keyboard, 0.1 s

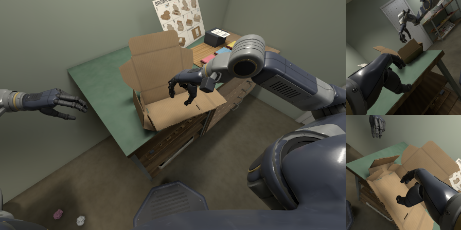R 29 343 319, -16 99 -1, -78 -12 61, 45, tips 15 21 124, 24 77 125, 6 86 125, -10 40 66, -21 39 59. L -361 392 288, 52 84 13, -82 54 -21, 57, tips 15 -11 124, 24 -83 125, 6 -83 125, -10 -40 66, -21 -39 60. Base. Head -14 54. Camera 1298, 0 81 58, 100 0 0

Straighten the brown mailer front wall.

R> d1 f2 s4 e4 l1 x7 index 0 -4 0 middle 0 -5 0
